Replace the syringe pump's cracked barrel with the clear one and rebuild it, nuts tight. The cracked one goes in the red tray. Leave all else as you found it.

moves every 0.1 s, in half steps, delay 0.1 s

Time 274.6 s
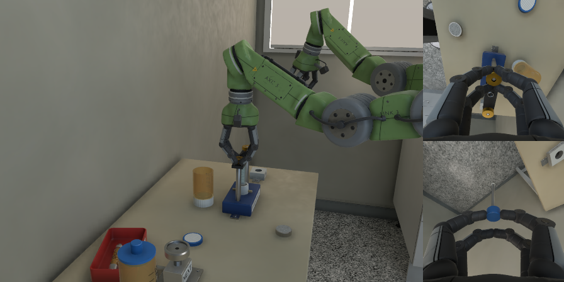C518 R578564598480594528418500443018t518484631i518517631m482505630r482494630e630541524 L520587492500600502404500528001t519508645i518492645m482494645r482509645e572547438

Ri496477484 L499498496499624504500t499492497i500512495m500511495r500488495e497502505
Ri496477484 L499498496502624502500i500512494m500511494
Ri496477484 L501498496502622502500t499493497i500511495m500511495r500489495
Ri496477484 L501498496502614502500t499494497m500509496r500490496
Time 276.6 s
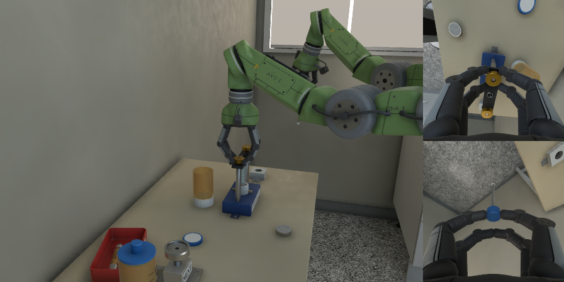C518 R578564598480594528418500443018t518484631i518517631m482505630r482494630e630541524 L520587492500600502400500505017t518516647i518484647m482484646r482516647e573543437

Ri496477484 L501498496500376498500e500486500
Ri496477484 L500498498500376498500
Ri496477484 L500500498500378498500
Ri496477484 L500498498500378498500
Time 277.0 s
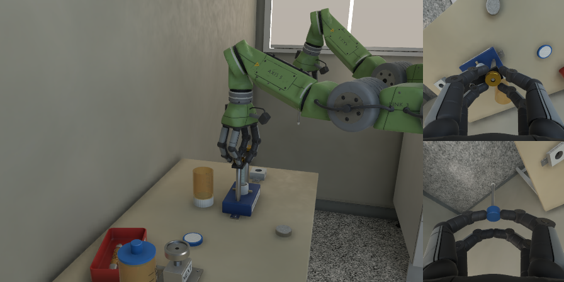C518 R578564598480594528418500443018t518484631i518517631m482505630r482494630e630541524 L520587492500600502434502425017t518516647i518484647m482484646r482516647e574539436

Ri496477484 L503498497501376496500
Ri496477484 L503498497501376496500
Ri496477484 L501500496500376498500e500488500
Ri496477484 L500498498500378498500e498498502
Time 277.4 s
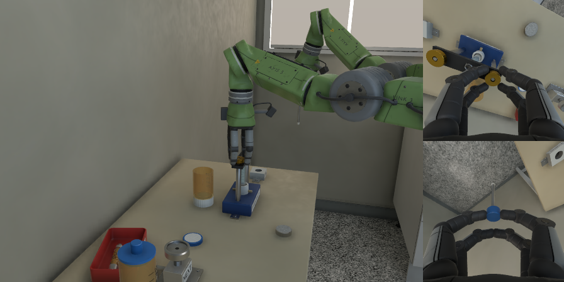C518 R578564598480594528418500443018t518484631i518517631m482505630r482494630e630541524 L520587492500600502517502402017t518516647i518484647m482484646r482516647e574534436

Ri496477484 L500498498500378498500e498504502
Ri496477484 L500498498500378498500e498502502
Ri496477484 L502498498500376498500e498500502
Ri496477484 L502498498501376496500e498500502
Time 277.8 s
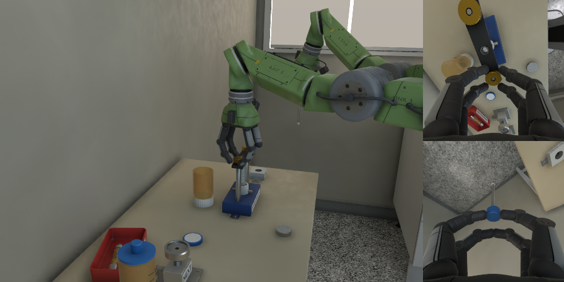C518 R578564598480594528418500443018t518484631i518517631m482505630r482494630e630542524 L520587492500600502587501451017t518516647i518484647m482484646r482516647e574534436

Ri496477484 L501498496501376496500
Ri496477484e498498502 L501500496500376498500e498500500
Ri496477484 L501500496500386498500t500497500i500503500m500502500r500497500
Ri496477484 L503500497500428498500t500495500i500505500m500505500r500495500
